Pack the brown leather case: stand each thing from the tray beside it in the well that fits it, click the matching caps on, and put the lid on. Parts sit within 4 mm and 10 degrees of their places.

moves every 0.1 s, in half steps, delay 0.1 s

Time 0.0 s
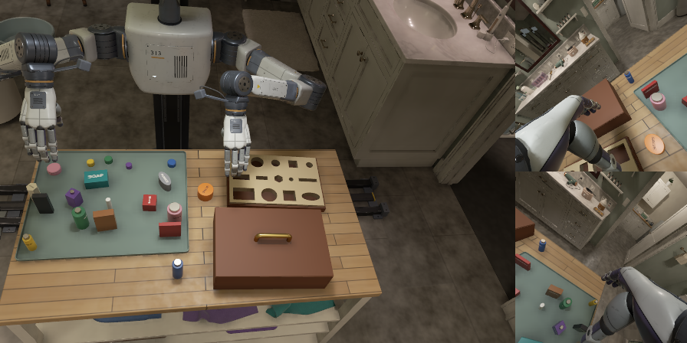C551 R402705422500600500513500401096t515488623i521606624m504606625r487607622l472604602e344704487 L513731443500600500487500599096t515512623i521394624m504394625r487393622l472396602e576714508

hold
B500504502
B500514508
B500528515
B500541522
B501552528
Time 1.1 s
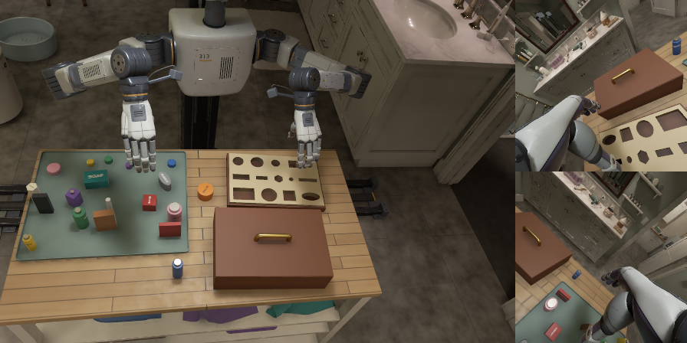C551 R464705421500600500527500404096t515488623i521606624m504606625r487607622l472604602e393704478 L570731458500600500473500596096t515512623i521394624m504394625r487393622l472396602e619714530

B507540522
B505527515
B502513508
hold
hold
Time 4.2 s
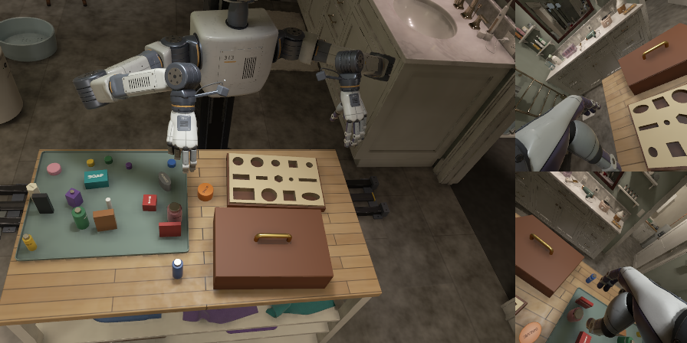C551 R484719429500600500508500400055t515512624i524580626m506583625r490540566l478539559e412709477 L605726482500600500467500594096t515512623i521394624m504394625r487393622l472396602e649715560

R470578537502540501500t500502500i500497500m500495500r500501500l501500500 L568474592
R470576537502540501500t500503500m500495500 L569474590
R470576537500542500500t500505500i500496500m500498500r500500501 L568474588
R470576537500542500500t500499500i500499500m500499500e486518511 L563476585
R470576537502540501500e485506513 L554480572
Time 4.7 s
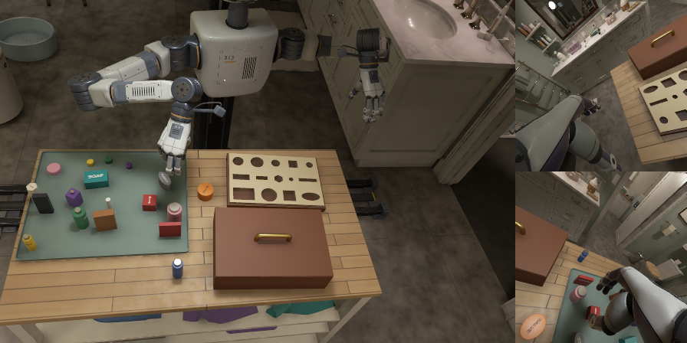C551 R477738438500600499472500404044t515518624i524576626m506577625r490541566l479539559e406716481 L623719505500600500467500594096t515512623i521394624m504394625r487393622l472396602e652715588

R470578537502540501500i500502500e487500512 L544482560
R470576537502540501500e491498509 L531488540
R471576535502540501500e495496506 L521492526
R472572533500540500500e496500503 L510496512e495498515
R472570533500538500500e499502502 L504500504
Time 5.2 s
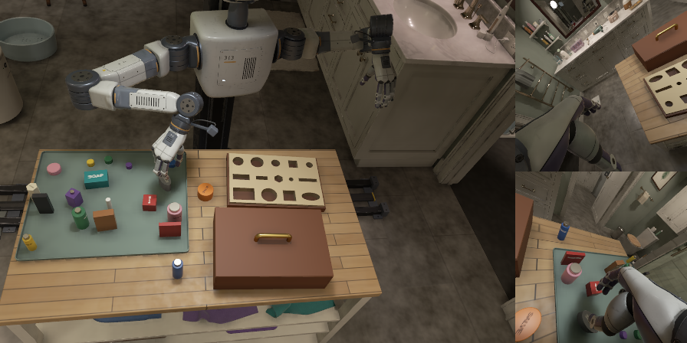C551 R469758447500600500441500419045t515517624i523577625m506576625r490541566l479539559e403716484 L633715518500600500467500594096t515512623i521394624m504394625r487393622l472396602e650716603

R476560530500532500500e497504501
R481550524502526501500e498506499
R487534516502520501500e504500497 L500500500
R490524511502512501500e505496498
R496510504500506500500e500494500
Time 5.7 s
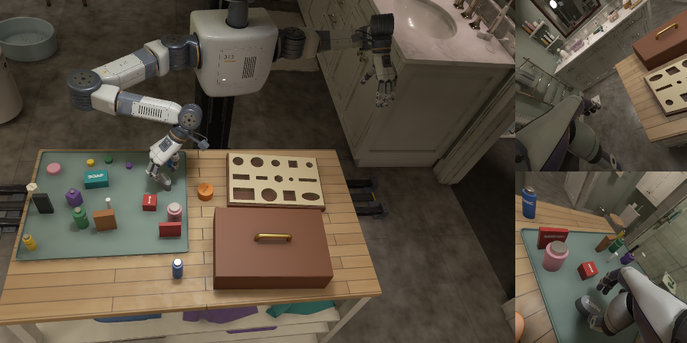C551 R464772454500600500422500438045t515517624i523577625m506576625r490541566l479539559e403717484 L633715519500600500467500594096t515512623i521394624m504394625r487393622l472396602e649716605

hold
hold
R500502500
hold
R500502500
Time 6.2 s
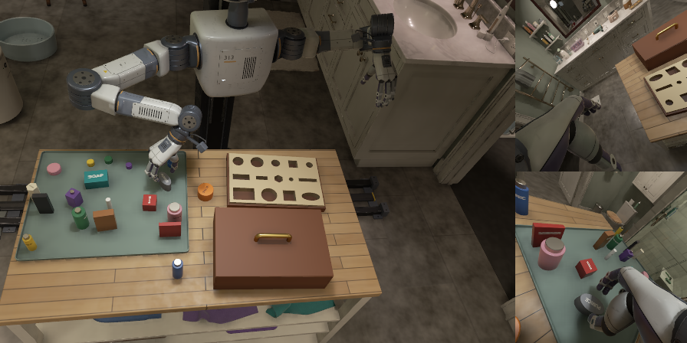C551 R463773455500600500420500440045t515517624i523577625m506576625r490541566l479539559e403716484 L633715519500600500467500594096t515512623i521394624m504394625r487393622l472396602e649716605

R502508501
R504518500
R503526499
R501528498t500509500i500492500m500492500
R500522500t500512500i500488500m500489500
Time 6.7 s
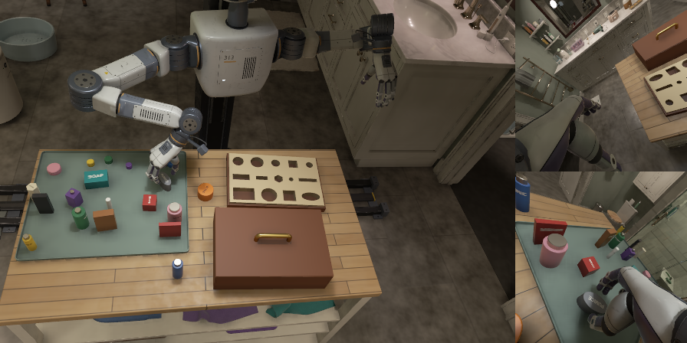C551 R464777455500600500420500440045t515517624i523577625m506576625r490541566l479539559e403718483 L633715519500600500467500594096t515512623i521394624m504394625r487393622l472396602e649716605

R500516500500498500500t500512500i500488500m500488500
R500506500t500501500i500499500m501500500
Rt500505499i500499499m500500499r500500499l500501499
Rt501511497i499497498m500497498r500500497l500500497
Rt501514496i499494498m500494497l501500497
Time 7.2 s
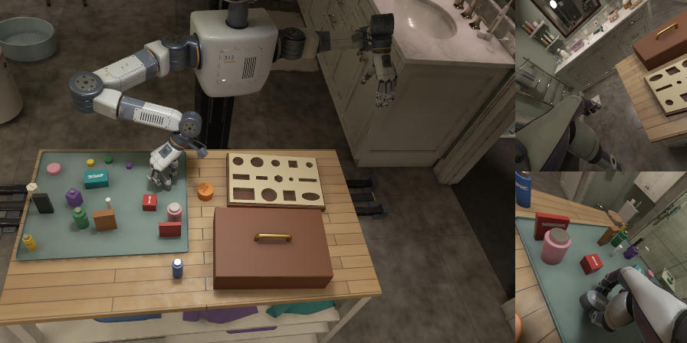C551 R464780455500600500420500439029t515525624i524568625m506569625r490541565l479539559e404719483 L633715519500600500467500594096t515512623i521394624m504394625r487393622l472396602e649716605

Rm500494498r500500497l501500497
R500496500t501514497i499491499m500492498r500500497l501501497
R502484501i499491498
R512466499500498500500r500500497l500500498
R534450499500492500500t501514496r500501497l500500498e528462480
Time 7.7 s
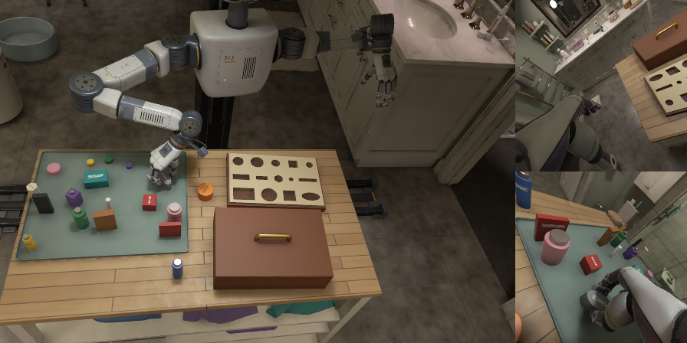C551 R464778455500600500420500439026t515526624i523567625m507568625r490540561l479540555e404718483 L633715519500600500467500594096t515512623i521394624m504394625r487393622l472396602e649716605

R559440498500488500500e546438467
R584442497500482500500e568422458
R600454497500478500500t501515496i499493499r500501498l500501498e589414457
R609470497500476500500e602412462
R612482496500476500500e606430466
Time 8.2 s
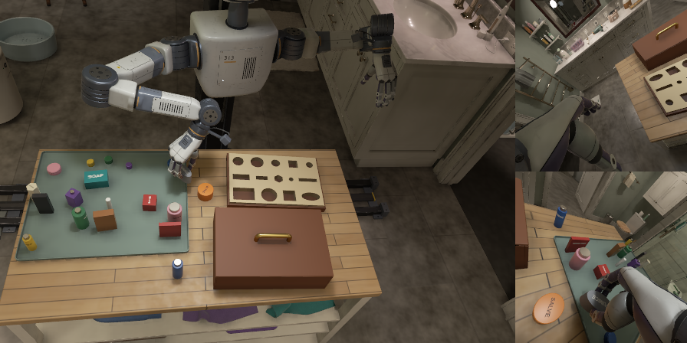C551 R482765454500600500430500429026t515526624i523567625m507567625r490542557l479540552e417703475 L633715519500600500467500594096t515512623i521394624m504394625r487393622l472396602e649716604

R612490496500476500500r499501499l500501499e603460469
R614498497500474500500e602484471
R614500495501474498500e599494476
R614500495501474498500
R614500497501474498500
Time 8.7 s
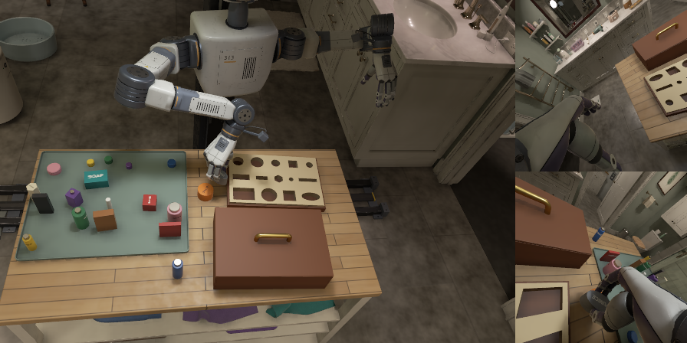C551 R511764453499600500447500415026t515526624i523567626m507568625r490543556l478542551e444693467 L633715519500600500467500594096t515512623i521394624m504394625r487393622l472396602e649716604

R614500497499474497500
R614500497498474499500
R614500497498474499500
R615500497500474500500
R616500496501474498500e584520506
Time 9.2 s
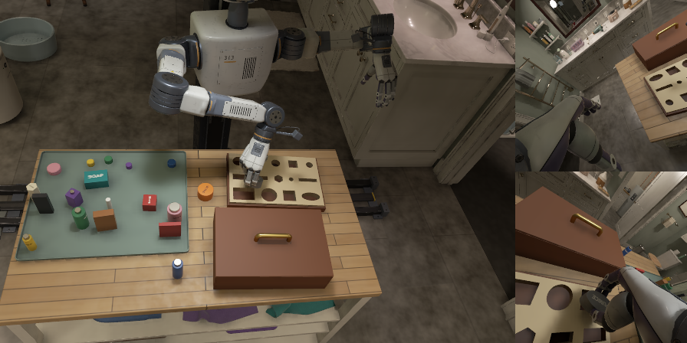C551 R540764452499600500468500405026t515526624i523567626m507568625r489543556l478542551e467694465 L633715519500600500467500594096t515512623i521394624m504394625r487393622l472396602e649716604

R614500495499476497500
R614502497499476497500
R614502497498474499500
R612502496498474499500e579528522
R607504496499476497500e573550519
